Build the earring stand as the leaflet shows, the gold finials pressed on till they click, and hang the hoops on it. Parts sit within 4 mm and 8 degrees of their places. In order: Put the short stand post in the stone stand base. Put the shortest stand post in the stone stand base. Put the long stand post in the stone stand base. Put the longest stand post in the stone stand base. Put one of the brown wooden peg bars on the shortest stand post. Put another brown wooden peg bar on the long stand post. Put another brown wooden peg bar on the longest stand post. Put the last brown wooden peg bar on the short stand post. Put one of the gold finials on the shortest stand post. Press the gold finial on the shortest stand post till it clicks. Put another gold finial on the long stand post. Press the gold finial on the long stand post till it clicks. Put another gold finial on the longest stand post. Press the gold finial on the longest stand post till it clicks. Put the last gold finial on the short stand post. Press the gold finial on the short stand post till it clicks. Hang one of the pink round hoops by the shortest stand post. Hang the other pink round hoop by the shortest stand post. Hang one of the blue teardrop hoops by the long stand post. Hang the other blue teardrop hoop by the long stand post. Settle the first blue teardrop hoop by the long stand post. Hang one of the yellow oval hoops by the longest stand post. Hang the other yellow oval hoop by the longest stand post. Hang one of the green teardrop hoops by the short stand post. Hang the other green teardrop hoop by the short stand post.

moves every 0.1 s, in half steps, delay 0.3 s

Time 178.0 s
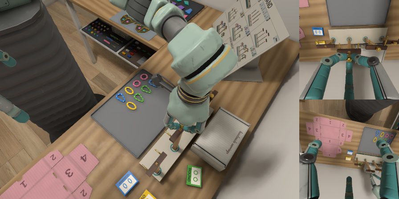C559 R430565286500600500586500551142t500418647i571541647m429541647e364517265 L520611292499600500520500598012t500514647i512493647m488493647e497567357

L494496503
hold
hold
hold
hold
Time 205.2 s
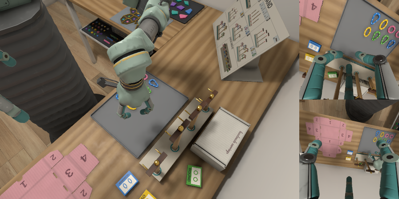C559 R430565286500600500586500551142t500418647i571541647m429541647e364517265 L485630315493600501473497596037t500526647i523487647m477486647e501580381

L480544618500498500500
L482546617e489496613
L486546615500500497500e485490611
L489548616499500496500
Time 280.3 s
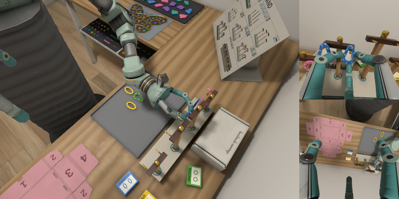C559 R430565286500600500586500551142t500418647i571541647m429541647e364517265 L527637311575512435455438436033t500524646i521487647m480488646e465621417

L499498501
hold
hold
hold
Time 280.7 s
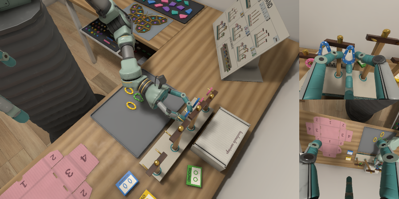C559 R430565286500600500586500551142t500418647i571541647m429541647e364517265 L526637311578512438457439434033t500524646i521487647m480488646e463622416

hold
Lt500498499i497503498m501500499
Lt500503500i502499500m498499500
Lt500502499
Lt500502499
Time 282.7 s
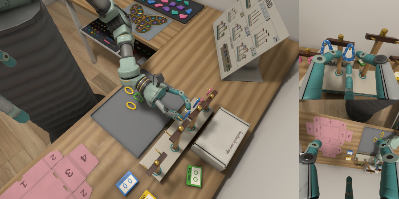C559 R430565286500600500586500551142t500418647i571541647m429541647e364517265 L524637314578512438457439434040t500528647i525486647m476486647e462622418

L476496527518536484500
L476496524521540484500
L475498523521540484500
L475498523522540485500
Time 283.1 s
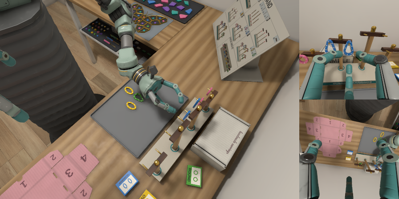C559 R430565286500600500586500551142t500418647i571541647m429541647e364517265 L518636320569512429445446437039t500528647i524486647m476486647e464618429

L475500523522540485500
L478498523523540484500
L478500523525540486500
L478500523525540486500
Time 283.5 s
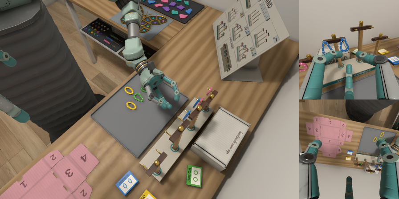C559 R430565286500600500586500551142t500418647i571541647m429541647e364517265 L514636323553516417427459446039t500528647i524486647m476486647e472608438

L476500522525540486500
L476500522525540486500
L475502523525540486500
L475504523525540486500
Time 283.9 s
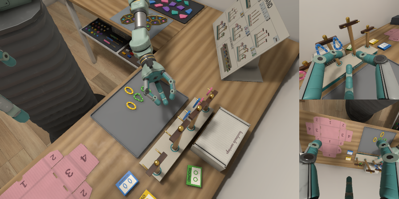C559 R430565286500600500586500551142t500418647i571541647m429541647e364517265 L510637327535524409413473460039t500528647i524486647m476486647e480596444

L472504523525540486500
L474504521523540484500
L472504523522540485500
L472506523523540487500
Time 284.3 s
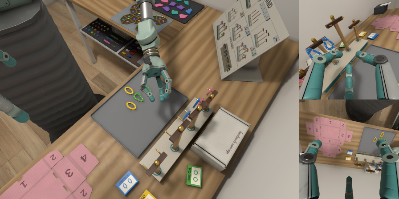C559 R430565286500600500586500551142t500418647i571541647m429541647e364517265 L506638330516535408404485478039t500528647i524486647m476486647e485587447

L471506524525538486500e524462494
L471506524523538484500e535450487
L468506524523540484500e535452485
L466508525523540484500e529460484
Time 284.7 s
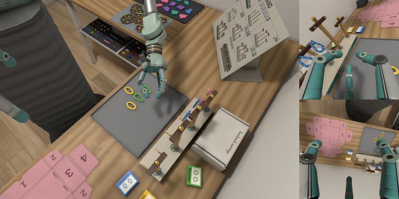C559 R430565286500600500586500551142t500418647i571541647m429541647e364517265 L501640334498546411400495499039t500528647i524486647m476486647e486583448

L466508525523540484500
L468508527525540483500
L466510528525538483500
L466510528525538483500
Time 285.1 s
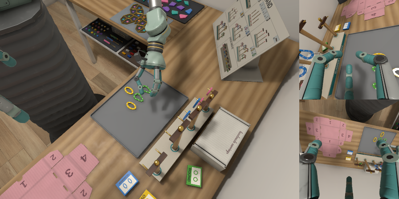C559 R430565286500600500586500551142t500418647i571541647m429541647e364517265 L496642338484558420402503521039t500528647i524486647m476486647e491575446

L463512528525538483500
L462512529524538481500
L462512529524538481500
L462512529524538481500
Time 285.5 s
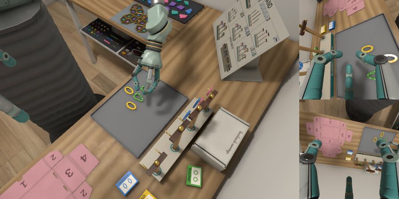C559 R430565286500600500586500551142t500418647i571541647m429541647e363517265 L491645343475570434410508543039t500528647i524486647m476486647e495569443

L460512528524538481500
L460514528524536478500
L463514528522536477500
L463516528524536476500
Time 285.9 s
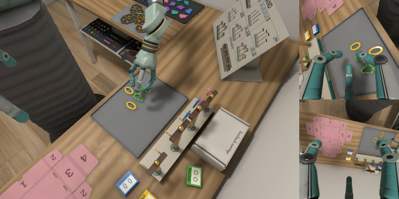C559 R430565286500600500586500551142t500418647i571541647m429541647e363517265 L485648348470581450423510563039t500528647i524486647m476486647e497567441

L463516528524534476500
L463516525525534474500
L465516524524532473500
L468516521525532471500
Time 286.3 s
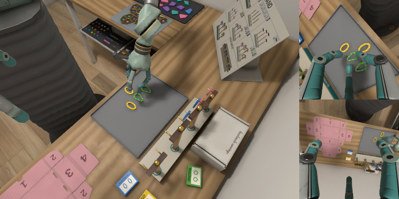C559 R430565286500600500586500551142t500418647i571541647m429541647e363517265 L479651354473591467439510579039t500528647i524486647m476486647e498570439

L472516520525530471500
L477514516525528471500
L483514511523524471500
L487510506520520474500
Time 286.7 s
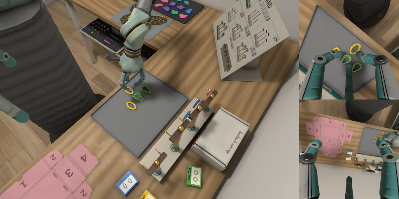C559 R430565286500600500586500551142t500418647i571541647m429541647e364517265 L474654358483597484456507590039t500528647i524486647m476486647e497576434

L491506502514512482500
L494500503508506490500
L497498503
L497498503
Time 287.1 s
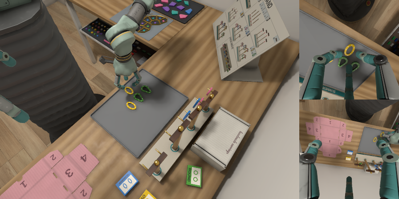C559 R430565286500600500586500551142t500418647i571541647m429541647e364517265 L472657360498600498469501595039t500528647i524486647m476486647e496585428

hold
hold
L499518501
L499538501500502500500
L499550501
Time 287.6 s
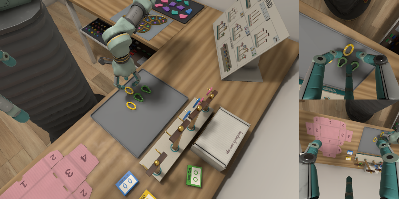C559 R430565286500600500586500551142t500418647i571541647m429541647e364517265 L472657360500600500471500596039t500528647i524486647m476486647e496587425

L499550501
L499540501
L497530503
L497516500
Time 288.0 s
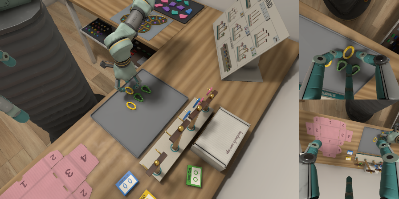C559 R430565286500600500586500551142t500418647i571541647m429541647e364517265 L472663360500600500472500596039t500528647i524486647m476486647e494589426

hold
hold
hold
Lt500496500i496502500m504502500
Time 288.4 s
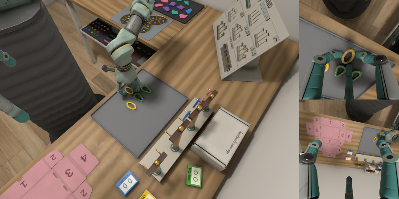C559 R430565286500600500586500551142t500418647i571541647m429541647e364517265 L472668360500600500472500596039t500528647i524486647m476486647e492592426

Lt500495500i495503500m505503500
Lt500495500i495503500
Li499500500m502501500
Lt500497499i495503498m505503498
Lt500495497i492505496m508504496
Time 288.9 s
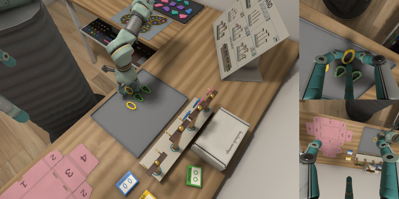C559 R430565286500600500586500551142t500418647i571541647m429541647e364517265 L472669360500600500472500596033t500524647i521488647m479488647e492592426

hold
Lt500495498i492504497m507504497
hold
hold
L497488503
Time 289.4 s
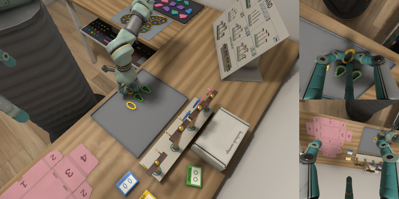C559 R430565286500600500586500551142t500418647i571541647m429541647e364517265 L472668360500600500472500596026t500521645i518490646m481490646e492592426

L497478503501502499500
L500466500501510499500
L503464494504518499500
L509466489507528499500
L514472482511536498500
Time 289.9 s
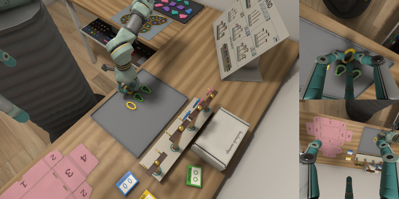C559 R430565286500600500586500551142t500418647i571541647m429541647e364517265 L472667361500600500472500596025t500521645i518490646m482491646e493592426

L521478475513544496500
L524484470513546494500
L528488466513546491500e501520448
L529492463513546488500
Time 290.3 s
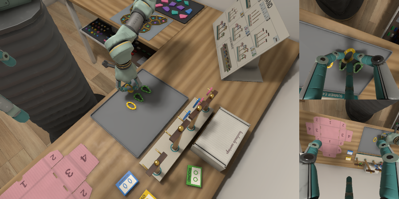C559 R430565286500600500586500551142t500418647i571541647m429541647e364517265 L474662359501600504488496599025t500521645i518490646m482491646e495590423

L530492462512546484500
L530492459511546482500
L529492457509544481500
L528490456511544479500
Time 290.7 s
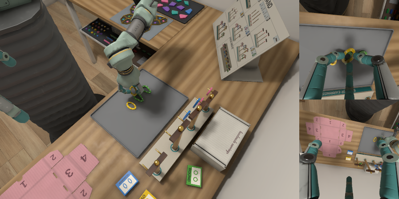C559 R430565286500600500586500551142t500418647i571541647m429541647e364517265 L479660353509599511514488598025t500521645i518490646m482491646e495592414

L526490455511542479500
L526486455511542476500
L525486456511542476500
L522484456511542474500
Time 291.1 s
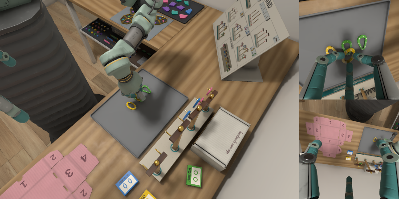C559 R430565286500600500586500551142t500418647i571541647m429541647e364517265 L485659346522597512537480591025t500521645i518490646m482491646e495595406

L520482457511542474500
L519480456511542474500
L518478457511542474500
L516476458511540474500
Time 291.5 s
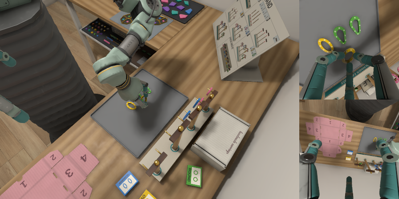C559 R430565286500600500586500551142t500418647i571541647m429541647e364517265 L490657338538592511554468578025t500521645i518490646m482491646e494596397

L512474459511540471500
L512472459511538471500
L510470461511538471500
L509470462511538471500
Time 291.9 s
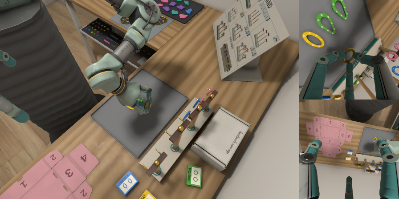C559 R430565286500600500586500551142t500418647i571541647m429541647e364517265 L493654331554584506565455561025t500521645i518490646m482491646e493598391

L507468464511538471500
L506468465513538469500
L503468465513536469500
L504466466513536469500
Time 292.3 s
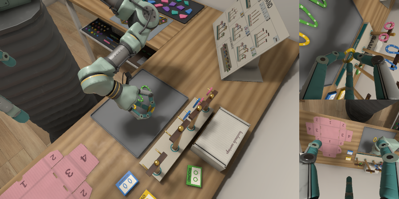C559 R430565286500600500586500551142t500418647i571541647m429541647e364517265 L496650324567574497568440543025t500521645i518490646m482491646e492598386

L503464465513536469500
L503464468514536468500
L503462468516536467500
L501462469516536467500
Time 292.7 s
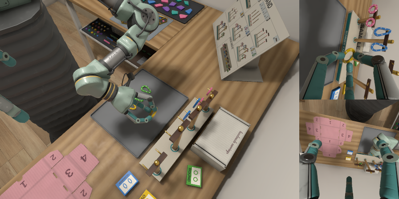C559 R430565286500600500586500551142t500418647i571541647m429541647e364517265 L498644317577562486563426524025t500521645i518490646m482491646e491597383

L500462470516534467500
L498464472516534467500
L500464473516534467500
L500464473516532467500
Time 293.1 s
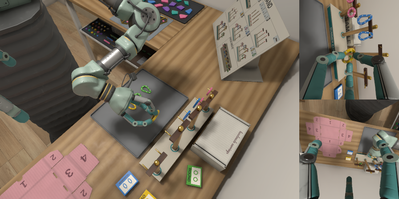C559 R430565286500600500586500551142t500418647i571541647m429541647e364517265 L499638311584548474551414505025t500521645i518490646m482491646e493594379

L501464475519532467500
L500466476519530467500
L501468477520530466500
L501470477520528466500e515456472
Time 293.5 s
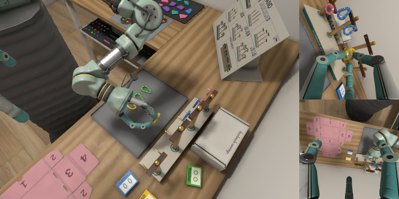C559 R430565286500600500586500551142t500418647i571541647m429541647e364517265 L499632306586535462533406489025t500521645i518490646m482491646e495590376

L504472480523528466500
L504476480523528466500
L505480482524526464500
L506484483524524464500
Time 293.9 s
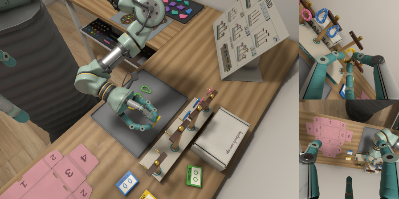C559 R430565286500600500586500551142t500418647i571541647m429541647e364517265 L499627302584523450511404474025t500521645i518490646m482491646e497584373

L508486485524522467500
L508490488521518473500
L505492493514512482500
L500496497508506490500
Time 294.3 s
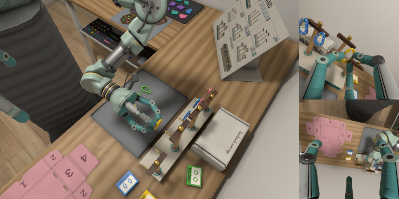C559 R430565286500600500586500551142t500418647i571541647m429541647e364517265 L501624298579513440487409462025t500521645i518490646m482491646e499577370

L497496500
hold
hold
L503498494
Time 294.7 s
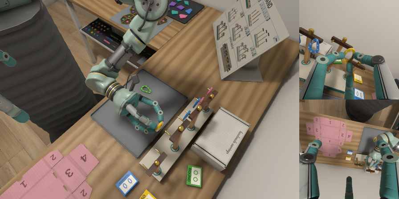C559 R430565286500600500586500551142t500418647i571541647m429541647e364517265 L502623297576510436475414456025t500521645i518490646m482491646e500573368

L512502486
L521504478500498500500
L525506477e495500488
L522506480e496504496
L516508485e497508500
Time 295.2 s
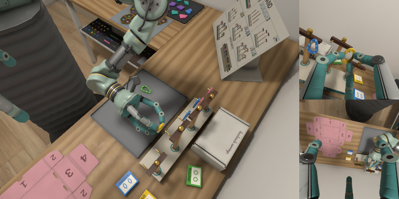C559 R430565286500600500586500551142t500418647i571541647m429541647e364517265 L503624296576510436474414456025t500521645i518490646m482491646e500572367

L509510495
L500510500
hold
hold
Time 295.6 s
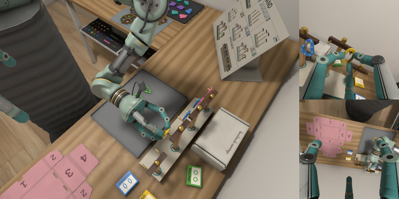C559 R430565286500600500586500551142t500418647i571541647m429541647e364517265 L507626292577510437475414456025t500521645i518490646m482491646e499573366

hold
Lt500503500i502499500m498499500
hold
hold
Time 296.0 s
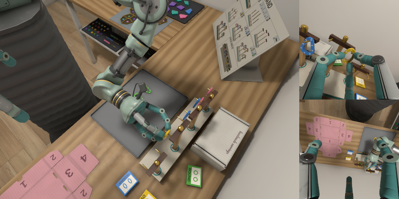C559 R430565286500600500586500551142t500418647i571541647m429541647e364517265 L507627292577510437475414456025t500521645i518490646m482491646e499574366

Li502499500m498499500
Lt500501501i502499501m500499501
hold
hold
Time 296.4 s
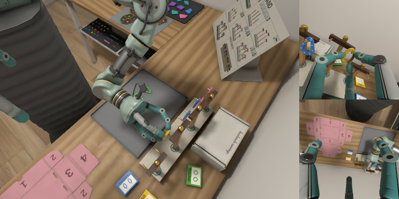C559 R430565286500600500586500551142t500418647i571541647m429541647e364517265 L507627292577510437475414456030t500523645i520489646m480490646e499574366

hold
Lm500499500
hold
hold
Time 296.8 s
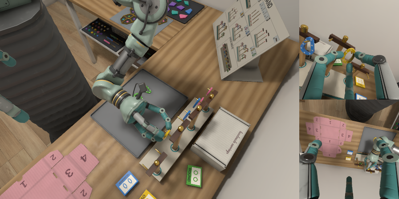C559 R430565286500600500586500551142t500418647i571541647m429541647e364517265 L507627292577510437475414456032t500524646i522488647m480489647e499574366

hold
L484494512t500503500i502498500m496498500
L471492524503500503500
L460492531509500510500
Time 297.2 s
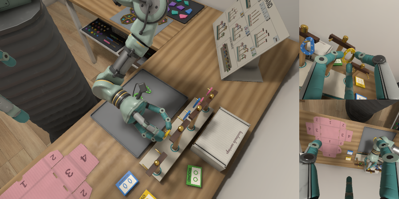C559 R430565286500600500586500551142t500418647i571541647m429541647e364517265 L507627292577510437475414456032t500524646i522488647m480488647e499574366

L462494532518500519500
L468496527524500527500
L472502523530500533500
L474508521532500535500e516446499
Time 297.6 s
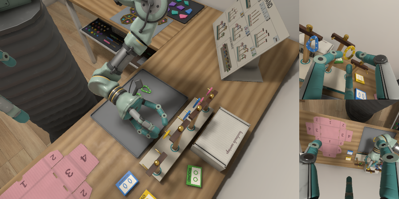C559 R430565286500600500586500551142t500418647i571541647m429541647e364517265 L503627296576515437478414453038t500527646i523486647m477487647e500575368

L474514521534498537500
L476520524532498535500
L475524526531498537500
L473528530531498537500
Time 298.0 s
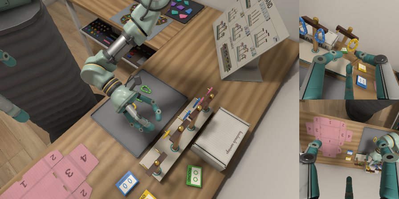C559 R430565286500600500586500551142t500418647i571541647m429541647e364517265 L499628300571538441492421439039t500527646i524486647m476487647e502569371

L473530533532498538500
L471534537532498538500
L470534541531496540500
L465536548529496538500
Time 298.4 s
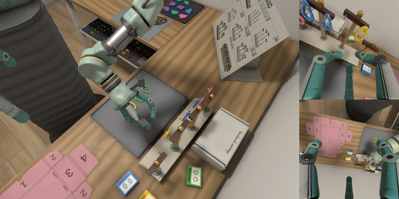C559 R430565286500600500586500551142t500418647i571541647m429541647e364517265 L495634304562562452508434426039t500527646i524486647m476487647e504562371

L465536554529496538500
L463538561529496538500
L462536565528496540500
L457534572528496540500
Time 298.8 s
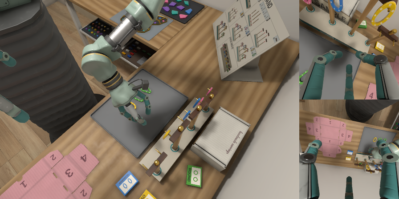C559 R430565286500600500586500551142t500418647i571541647m429541647e364517265 L490641312547582466523452415039t500527646i524486647m476487647e506557373

L457532577528496540500
L455534579525496539500e507496531
L458536579524494538500
L463540566521494535500
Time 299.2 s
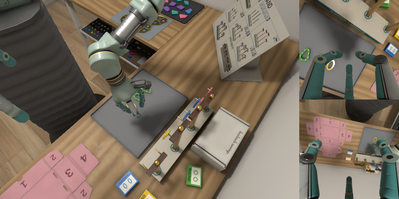C559 R430565286500600500586500551142t500418647i571541647m429541647e364517265 L483648323528594481533472410039t500527646i524486647m476487647e507556378

L472538552518494532500
L482528530512496522500
hold
hold
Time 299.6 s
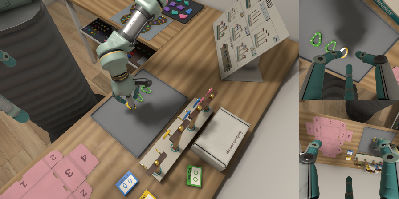C559 R430565286500600500586500551142t500418647i571541647m429541647e364517265 L477654336507600495539493408039t500527646i524486647m476487647e509556384

L497498503
hold
hold
hold
L497518503500502500500
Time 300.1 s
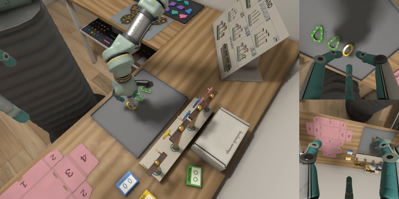C559 R430565286500600500586500551142t500418647i571541647m429541647e364517265 L475657339500600499541499409039t500527646i524486647m476487647e509557385

L497538503501504499500
L496550504501506499500
L496548501
L496538501
L497530500
